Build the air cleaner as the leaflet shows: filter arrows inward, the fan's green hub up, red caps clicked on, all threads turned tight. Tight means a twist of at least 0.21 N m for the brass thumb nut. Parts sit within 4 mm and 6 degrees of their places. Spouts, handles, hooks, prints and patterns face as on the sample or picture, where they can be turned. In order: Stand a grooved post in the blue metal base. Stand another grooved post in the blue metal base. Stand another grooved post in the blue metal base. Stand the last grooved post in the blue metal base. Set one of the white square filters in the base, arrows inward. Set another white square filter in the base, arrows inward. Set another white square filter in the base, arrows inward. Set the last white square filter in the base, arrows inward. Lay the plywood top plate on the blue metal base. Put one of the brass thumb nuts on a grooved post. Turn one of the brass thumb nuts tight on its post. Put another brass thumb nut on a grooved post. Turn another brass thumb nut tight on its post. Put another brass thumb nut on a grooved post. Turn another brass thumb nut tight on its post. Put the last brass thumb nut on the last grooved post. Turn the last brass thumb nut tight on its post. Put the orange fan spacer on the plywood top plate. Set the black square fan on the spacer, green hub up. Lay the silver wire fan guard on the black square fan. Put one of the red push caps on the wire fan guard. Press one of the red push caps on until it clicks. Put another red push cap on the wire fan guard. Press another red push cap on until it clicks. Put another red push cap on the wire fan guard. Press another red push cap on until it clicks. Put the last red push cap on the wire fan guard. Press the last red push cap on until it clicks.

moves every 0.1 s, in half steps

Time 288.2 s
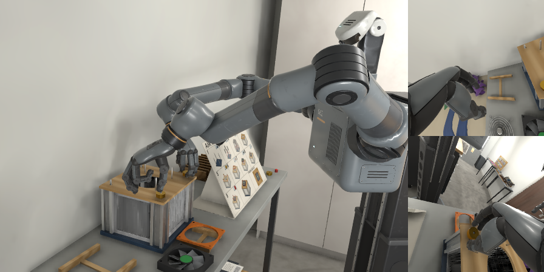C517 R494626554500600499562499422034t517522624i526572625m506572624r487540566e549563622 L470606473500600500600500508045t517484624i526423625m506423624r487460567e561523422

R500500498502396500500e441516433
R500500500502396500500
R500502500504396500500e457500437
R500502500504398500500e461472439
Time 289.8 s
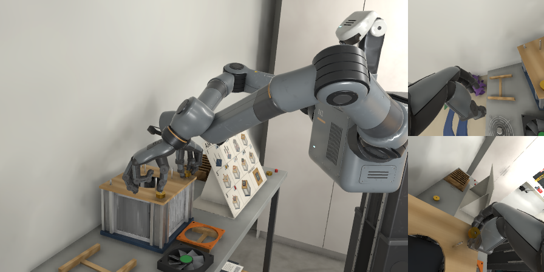C517 R494627554501600500558500582026t517526624i525568625m506569624r487540566e533552597 L470606473500600500600500508045t517484624i526423625m506423624r487460567e561523422

Rt500505500i500495500m500495500
R500500500500502500500t500500499i500495500
Ri500500499m500495500
R500500500500518500500t500505498i500498499m500499499
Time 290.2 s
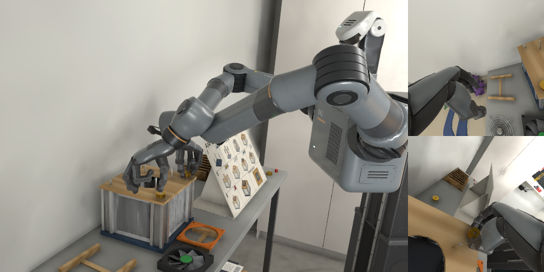C517 R494627554501600500560500580024t517525623i525567625m506565625r487540566e533552597 L470606473500600500600500508045t517484624i526423625m506423624r487460567e561523422

R500500500500556500500t501511498i500496499m500498499r500500498
R498500500500588500500t501515497i500494499m500497498r500500497e500508502
R498500500500602500500t502514497m500495498
R500500502500606500500i499493498r500500497e512500524
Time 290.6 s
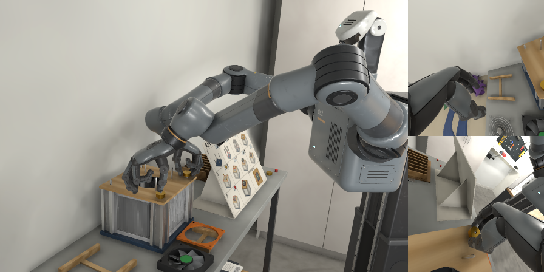C517 R494628554500600500596499527022t516528623i525567625m506566624r487540564e533553598 L470606473500600500600500508045t517484624i526423625m506423624r487460567e561523422

R502500502500608500500t502511498m500494498r500500497
R502500502500608500500
R500500500500606502500r500500497e535490559
R500500500500606502500
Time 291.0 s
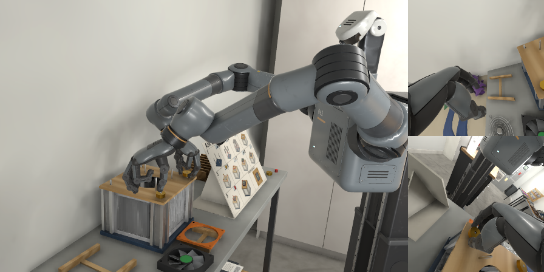C517 R494628554500600501586501448022t516528624i525566624m506566624r487540560e538552608 L470606473500600500600500508045t517484624i526423625m506423624r487460567e561523422

R500500500498606500500e555478567
R500500500498606500500t502512497r500501498
R500500500498606500500
R500500500498604502500e567468553
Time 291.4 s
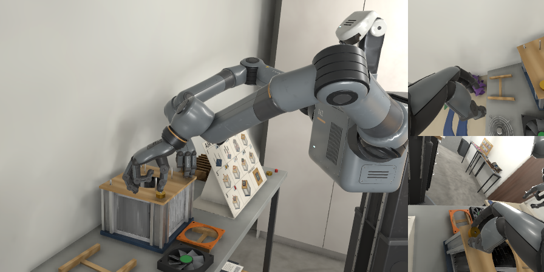C517 R494628554501600501522501402022t517528624i525566624m506566624r487541558e551548622 L470606473500600500600500508045t517484624i526423625m506423624r487460567e561523422

R500500500500598502500r500501498
R500500500500588502500
R498500500498554500500
R498500498498520500500
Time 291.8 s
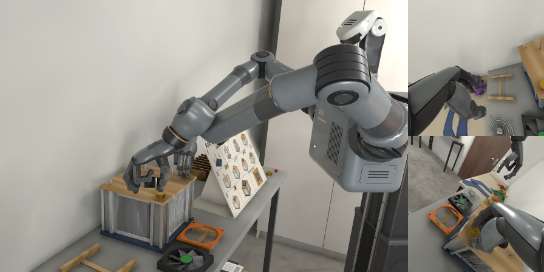C517 R495628554501600501471501404022t516528624i525566624m506566624r486542556e561542628 L470606473500600500600500508045t517484624i526423625m506423624r487460567e561523422

Rt502510498i500495499m500495498r500501500
Rt502509498m500496498
Rt502508498i500496499m500497499
R498500500500498500500t500503500i500498500m500499500
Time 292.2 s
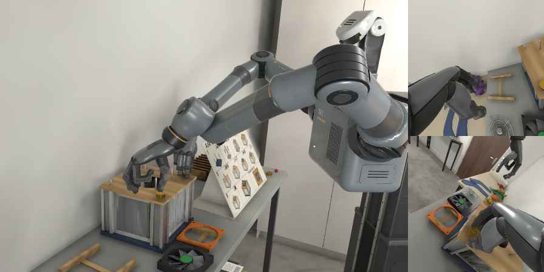C517 R495628554500600501471501404022t517527624i525566624m506566624r486543556e561542629 L470606473500600500600500508045t517484624i526423625m506423624r487460567e561523422

R498498500500492500500t499500500i500501500m500501500r500499500
R498498502500460500500t500499500i500501500m500501500
R498498500500424500500t500499500i500502500m500502500
R498498498500402498500t500498500i500502500m500503500
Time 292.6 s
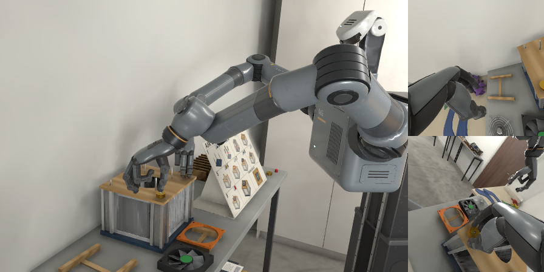C517 R494627554500600501509501400026t517526624i526569625m506568624r487542556e557545626 L470606473500600500600500508045t517484624i526423625m506423624r487460567e561523422

R500496498500396498500t500495500i500504500m500505500r500500501
R500496498500394498500i500504500r500499505
R502498500500392500500r500500506e433524433
R502500500502392500500i500500499r500499505
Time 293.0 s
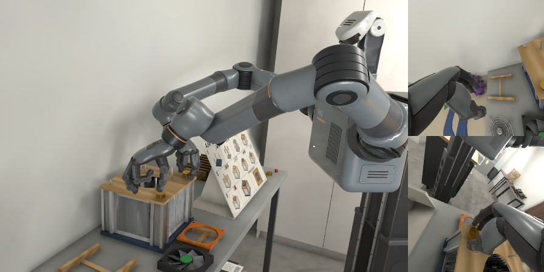C517 R494627554500600499571500430034t517522624i526573625m506572624r487541560e543552615 L470606473500600500600500508045t517484624i526423625m506423624r487460567e561523422

R500500498502392500500i500499500r500499505e449510429
R500500498502392498500i500499500r500499504e459500431
R500500500504392500500r500499504
R502502500504392500500e479502456
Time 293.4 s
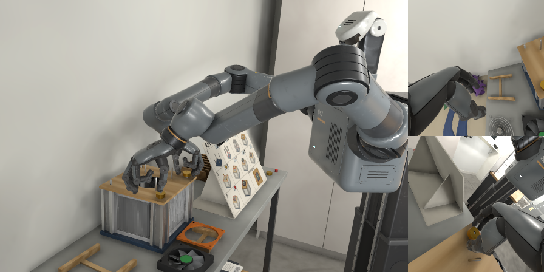C517 R494627554500600499599500513034t517521624i526572625m506572624r487540566e534553602 L470606473500600500600500508045t517484624i526423625m506423624r487460567e561523422

R502504500502392500500
R502504500502392500500e492492480
R502504500502396502500
R500500500502430502500
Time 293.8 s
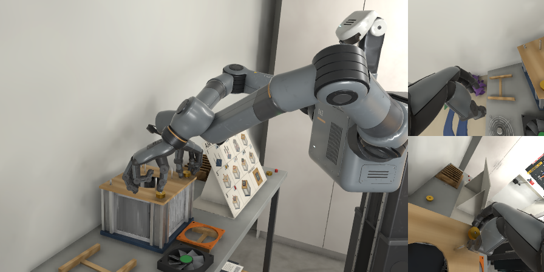C517 R494628554501600500562500578034t517521624i526572625m506572624r487540567e533553597 L470606473500600500600500508045t517484624i526423625m506423624r487460567e561523422

R500500500502472500500
hold
hold
hold
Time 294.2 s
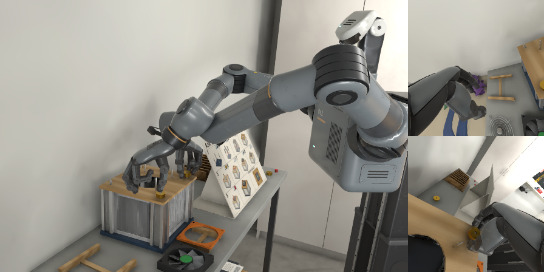C517 R494628554501600501557499582034t517521624i526572625m506572624r487540567e533552597 L470606473500600500600500508045t517484624i526423625m506423624r487460567e561523422

hold
Rt500506500i500495500m500496500
Rm500495500
R500500500500502500500t500506500i499495500
Rt500505500i499494500m500495500
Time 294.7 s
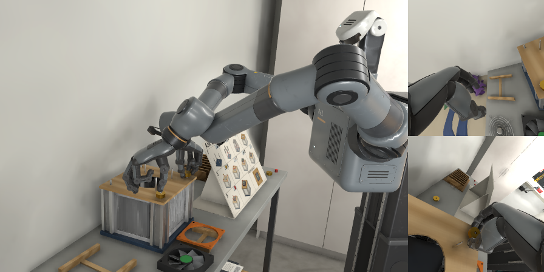C517 R494628554501600501558499582025t517526624i525568625m506568624r487540567e533552597 L470606473500600500600500508045t517484624i526423625m506423624r487460567e561523422

R500500500500502500500t500500499i500499500m500495500
R500500500500510500500m500495500
R500500500500544502500t501506499i500496499m500499499r500500499e500500498
R500500500498582502500t501511498i499494498m500498498r500500497
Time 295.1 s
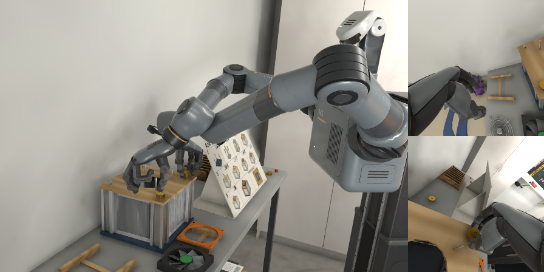C517 R494628554501600501564499577024t516526623i525568625m506565625r487540567e532553597 L470606473500600500600500508045t517484624i526423625m506423624r487460567e561523422

R498500500498600500500t501512498
R498500502500606498500t502511497i499493498m500497498r500500497e508506518
R500500502500608500500t502511497m500496498r500500497
R502500502500608500500t503511497i499492498r500500497e523492544
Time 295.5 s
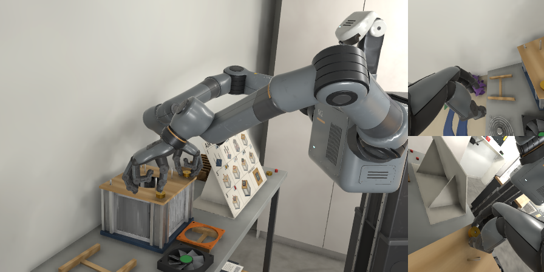C517 R494628554500600501599500513021t516529623i525567625m506566624r487540563e534554601 L470606473500600500600500508045t517484624i526423625m506423624r487460567e561523422

R502500502498606500500r500500497
R500500502498606502500m500496499r500500497
R500498502498606502500e551484569
R502500500498608500500r500501497
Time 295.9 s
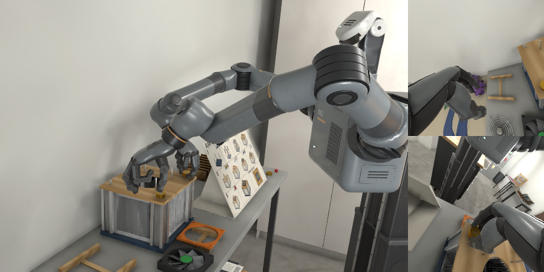C517 R494628554500600501571501430021t516529623i525567625m506565624r487540559e543552614 L470606473500600500600500508045t517484624i526423625m506423624r487460567e561523422

R502500500498608500500e565472563
R502500500500606502500
R502500500500600502500r500501499
R500500502500594502500e555464531
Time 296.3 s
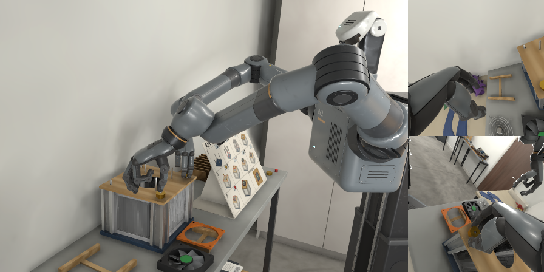C517 R494628554500600501500501400021t517529623i525567625m506565624r487541557e557546626 L470606473500600500600500508045t517484624i526423625m506423624r487460567e561523422

R500500500498566502500
R500498498
Rt502509498i499493499m500498500r500501499
R500500498500500500500t502508499i499494499
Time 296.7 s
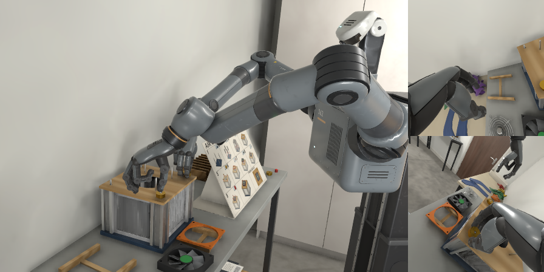C517 R494628554500600500471500404021t517528623i525567625m506565624r487542557e561542628 L470606473500600500600500508045t517484624i526423625m506423624r487460567e561523422

Rt502509498
hold
R500500500t501508498m500499499
Rt501504499i500498499
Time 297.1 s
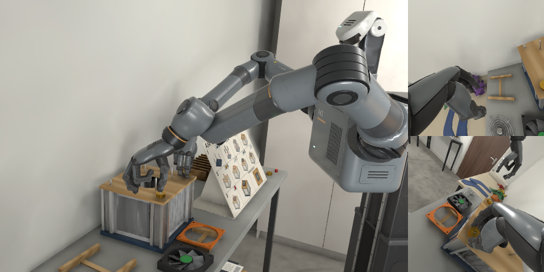C517 R494628554500600501471500404021t517528624i525567625m506565624r486543556e562542628 L470606473500600500600500508045t517484624i526423625m506423624r487460567e561523422

R500498500500496500500t500499500i500501500m500501500
R500498500500468500500t500499500
R500496500500430498500t500498500i500501500m500502500
R500496500500406498500t500497500i500502500m500503500
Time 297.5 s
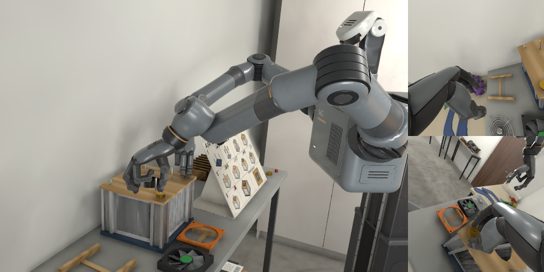C517 R494627554500600501505501400025t517526624i526569625m506567624r486543556e557545627 L470606473500600500600500508045t517484624i526423625m506423624r487460567e561523422

R498498500500396498500t500496500i500503500m500504500
R498498498500392500500t500495500i500504500m500505500r500499505
R500498498500392500500t500497500i500502500r500497506e435522435
R500498498502392500500m500502500r500498507
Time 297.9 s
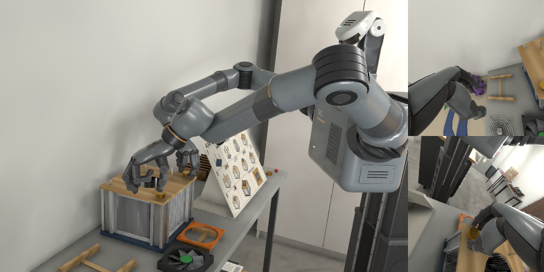C517 R494627554500600499576499435034t516522624i526572625m506572624r487541561e544552616 L470606473500600500600500508045t517484624i526423625m506423624r487460567e561523422

R500500498502392500500r500499506
R500502500502394500500r500500505e457500431
R498502502502394502500
R498500502504392502500
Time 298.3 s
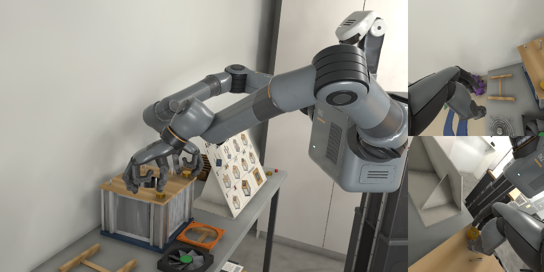C517 R494627554501600499600499509034t516521624i526572625m506572624r487540566e535553602 L470606473500600500600500508045t517484624i526423625m506423624r487460567e561523422

R502502500504392502500e485494464
R500502500502392502500
R500504500502394502500
R500504500502422502500
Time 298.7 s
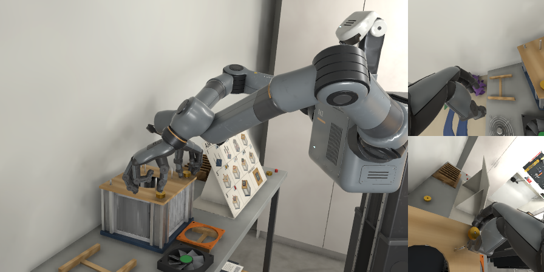C517 R494628554501600500570499572034t516521624i526572625m506572624r487540566e532553597 L470606473500600500600500508045t517484624i526423625m506423624r487460567e561523422

R500500500502464502500e502488500
hold
R498500500500500500500
R500502500
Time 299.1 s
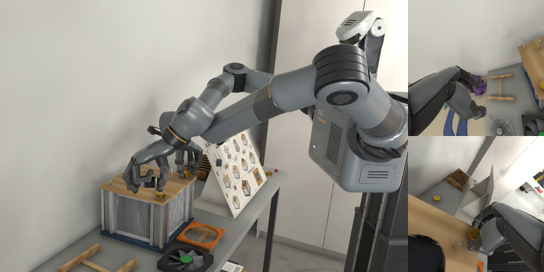C517 R494628554500600500557499582034t516521624i526572625m506572624r487540566e533551597 L470606473500600500600500508045t517484624i526423625m506423624r487460567e561523422

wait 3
R500500502
R500500502
hold
hold
Rt500504500i500495499m500497500
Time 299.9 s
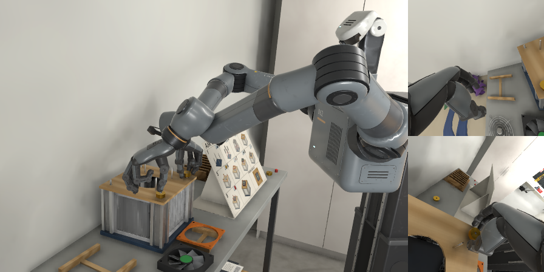C517 R494628554501600500558499582034t516521624i526572625m506572624r487540566e533551597 L470606473500600500600500508045t517484624i526423625m506423624r487460567e561523422

Rt500505500i499493499m500496500
R500500500500502500500t500505500m500496500
Rt500505500i500496500m500496500
R502500500500502500500t500499500i500497500m500496500
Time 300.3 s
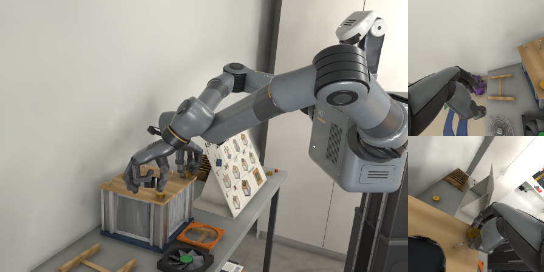C517 R494628554501600500558499581025t516526624i525566624m506568624r487540566e533552597 L470606473500600500600500508045t517484624i526423625m506423624r487460567e561523422

R502500500500510500500i500501500m500496500
R500500500500544500500m500498500
R500500500500580500500t501507499i500499500
R498500500500600502500t501511498i500495499m500497498r500500497e504506510
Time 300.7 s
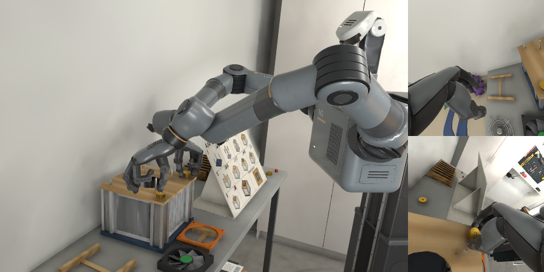C517 R494628555500600501575499566025t516524624i525567624m506566625r487540566e532553597 L470606473500600500600500508045t517484624i526423625m506423624r487460567e561523422

R498500502500606500500t501514497i499493499m500496498
R500500502498606500500m500495498r500500497e515502534
R500500502498606500500t503511497i499492498r500500497
R500500504498608500500r500500497e531490555
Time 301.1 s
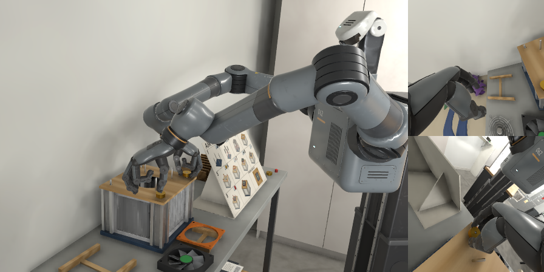C517 R494628554500600501599500483021t516528623i525566625m506565624r487540563e536554604 L470606473500600500600500508045t517484624i526423625m506423624r487460567e561523422

R500498502500608500500
R500498502500606502500r500500497
R500500502500606502500e561476569
R502500502498608502500
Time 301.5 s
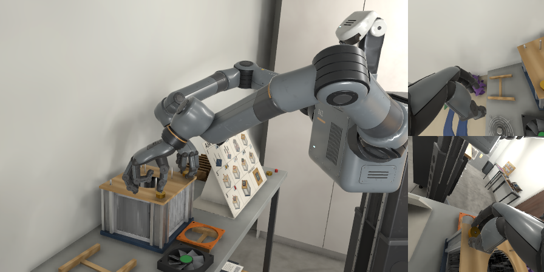C517 R494628554500600501564501423021t516528623i525567625m506565624r487540560e546550618 L470606473500600500600500508045t517484624i526423625m506423624r487460567e561523422

R502498502498606502500t502510498r500501498e571464557
R500500502500600502500
R500500502500592502500
R502498502498566502500r500501499
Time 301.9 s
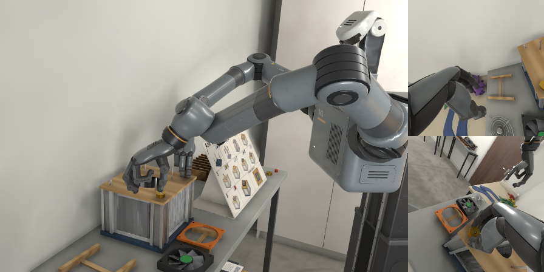C517 R494628554501600501483501401021t517528623i525567625m506565624r487541558e559543627 L470606473500600500600500508045t517484624i526423625m506423624r487460567e561523422

R502498500498528502500
R500500500
hold
Rt501507499i499494499m500498500r500501499
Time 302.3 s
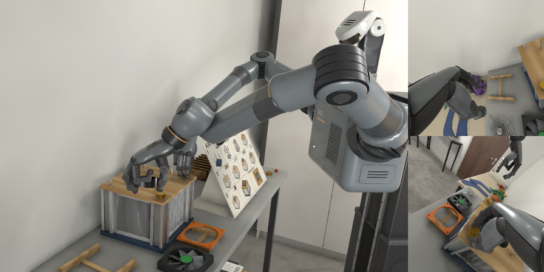C517 R495628554501600500471500404021t517528623i525566625m506565624r487542557e562542629 L470606473500600500600500508045t517484624i526423625m506423624r487460567e561523422

Rt501503500i500497500m500499500
R500498502500498500500t500501500i500501500m500500499r500499500
R500498502502472500500t500499500m500501500r500499501
R500498502502432500500t500499499i500501499m500502499
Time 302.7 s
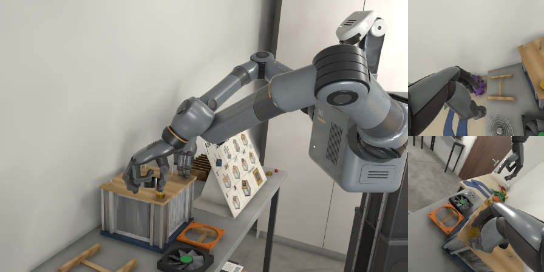C517 R495628554500600500474500404023t517527624i525568625m506566624r487542556e560543628 L470606473500600500600500508045t517484624i526423625m506423624r487460567e561523422

R500496500500406498500t500497500i500501500m500502500
R500496500500396498500t500496500i500502500m500503500
R500496500500394500500t500495500i500503500m500504500r500499504
R500498500500394500500m500504500r500499505e435524437
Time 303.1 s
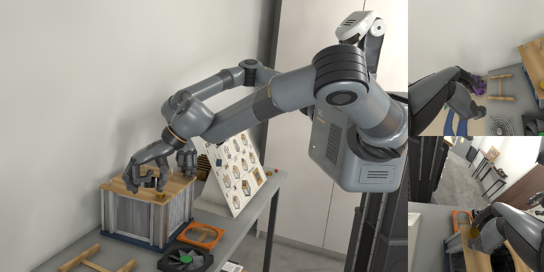C517 R494627555500600500551500414030t516524624i526571625m506570624r487542558e548551620 L470606473500600500600500508045t517484624i526423625m506423624r487460567e561523422

R500500498500392500500r500498506
R500500498502392500500r500499506
R500500498504392500500e453504429
R500500500504392500500i500499500
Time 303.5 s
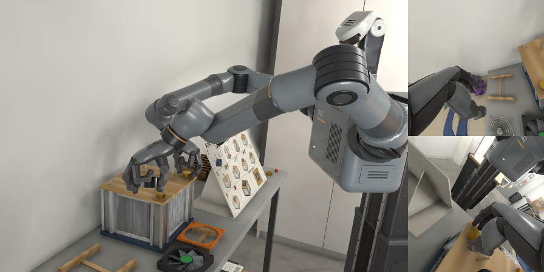C517 R494627555500600499595499468034t516522623i526573625m506572624r487540565e536554605 L470606473500600500600500508045t517484624i526423625m506423624r487460567e561523422

R500500500502392502500e473498450
R500504500502394502500r500500501
R500504502502394502500e490490476
R500504502502392502500
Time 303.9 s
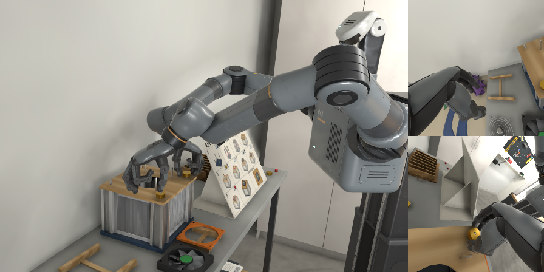C517 R494627554501600499589499546034t516521623i526572625m506572624r487540566e533553598 L470606473500600500600500508045t517484624i526423625m506423624r487460567e561523422

R500502500502416502500
R500502500502460502500
hold
hold
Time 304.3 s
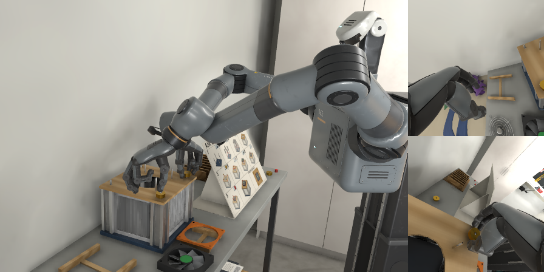C517 R494628555500600500558499582034t516521623i526572625m506572624r487540567e533553598 L470606473500600500600500508045t517484624i526423625m506423624r487460567e561523422

R500500500500500500500
hold
hold
Rt500504500i499494499m500496500
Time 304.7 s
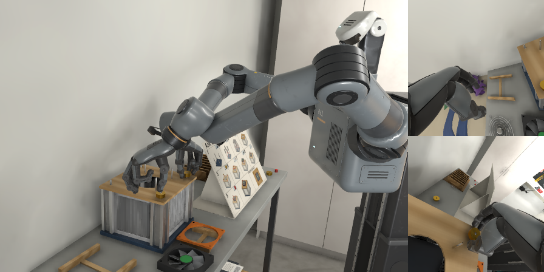C517 R494628555501600500557499582034t516521623i526572625m506572624r487540567e533553598 L470606473500600500600500508045t517484624i526423625m506423624r487460567e561523422

R500500500500502500500
Rt500504500i499495500m500496500
R500500500500502500500t500504500i500496500m500496500
Ri500497500m500496500
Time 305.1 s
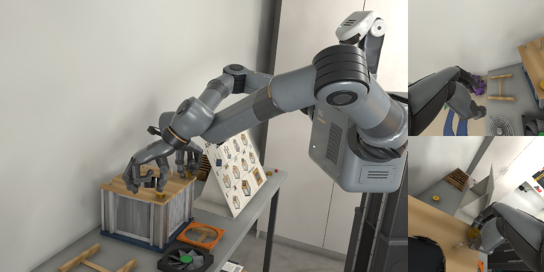C517 R494628555501600500559499581024t516525623i525566625m506567624r487540567e533553598 L470606473500600500600500508045t517484624i526423625m506423624r487460567e561523422

R500500500500508500500t500499500m500496500
R500500500500544500500t501500500i500499500m500501500
R500500500500582500500t501505499i500498499m500499499r500500499e498502496
R500500500500600500500t501510498i500496499m500496498r500500497
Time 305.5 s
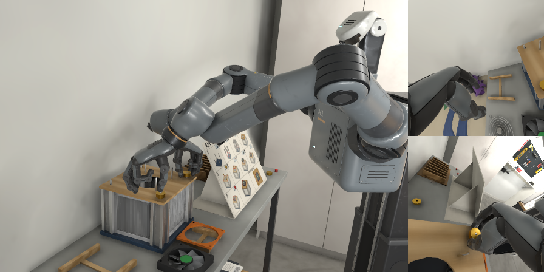C517 R494628555500600501586499550024t517526623i525566625m506567624r487540566e532553597 L470606473500600500600500508045t517484624i526423625m506423624r487460567e561523422

R500500500500606502500t501513497i500494498m500495498
R500500500498606502500t501511497i499493498r500500497e517500536
R500498500498606500500t501510498m500495499r500500497
R500498500498608500500i499492498r500500497
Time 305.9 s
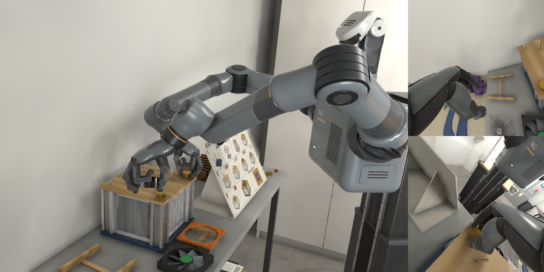C517 R494628555500600501596500473022t516528623i525566624m506566624r487540562e536554604 L470606473500600500600500508045t517484624i526423625m506423624r487460567e561523422

R500498500500608500500r500500497e541486563
R500500500500606500500r500500497
R498500500500606502500e559474565
R498498500498606502500r500501498
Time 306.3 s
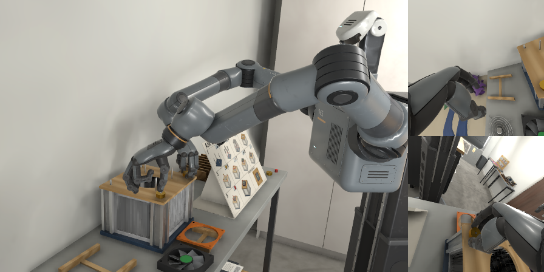C517 R495628554501600501546501411022t517528623i525566625m506566624r487540559e546550618 L470606473500600500600500508045t517484624i526423625m506423624r487460567e561523422

R498500502498606502500
R498500502500602502500e565466545
R498500502502594502500m500495498r500501498
R498500502500564502500e538468517
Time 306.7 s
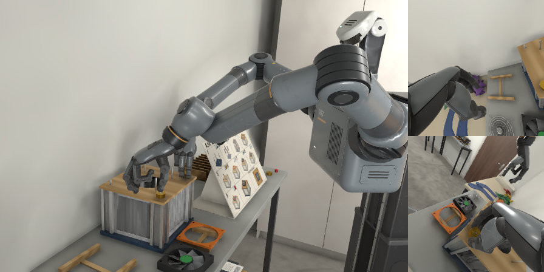C517 R495628554501600501476501403022t517528623i525566625m506566624r487541557e559544628 L470606473500600500600500508045t517484624i526423625m506423624r487460567e561523422

R498498502498526504500 L498502502
hold
R498500504500500502500
hold
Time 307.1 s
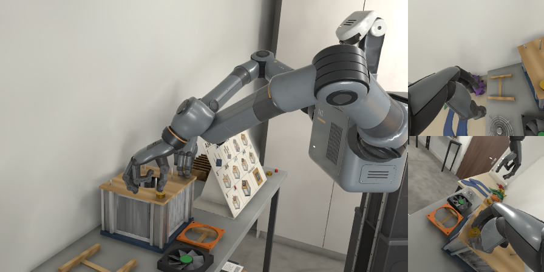C517 R495628554501600500470500405022t517528623i525566625m506566624r487542556e562541628 L470606473500600500600500508045t517484624i526423625m506423624r487460567e561523422

Rt501508498i499493498r500501500
R498498504502496500500t501504499i500497499m500498499
R498498504502494500500t500499500i500501500m500501500r500499500
R498498504502466502500i500501500r500499500e486516496
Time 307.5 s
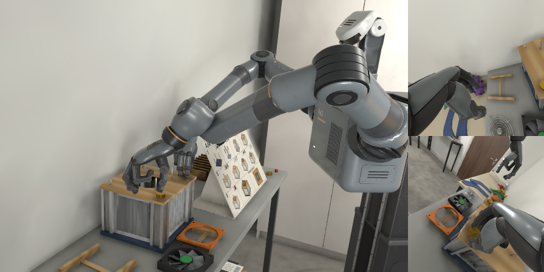C517 R495628554501600500471500404023t517527623i525567625m506566624r486542556e561542628 L470606473500600500600500508045t517484624i526423625m506423624r487460567e561523422

R498496502502428502500t499498500i500501500m500502500
R500496500502404500500t500497500i500501500m500502500 L500500500
R500496500500394498500t500495500i500502500m500504500
R500498500500392498500i500503500m500504500r500499504 L500500498
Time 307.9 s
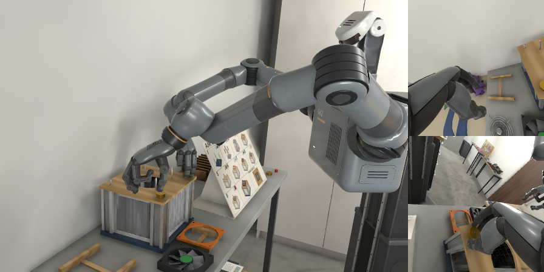C517 R494627555500600500534500406029t517524623i526570625m506569625r487541556e551549623 L470606473500600500600500508045t517484624i526423625m506423624r487460567e561523422

R500500498500390500500m500503500r500500506e433526435
R500500498502390500500m500501500r500500507
R500500498502392500500r500499506e447512429
R500502500502392500500r500499504e457500431
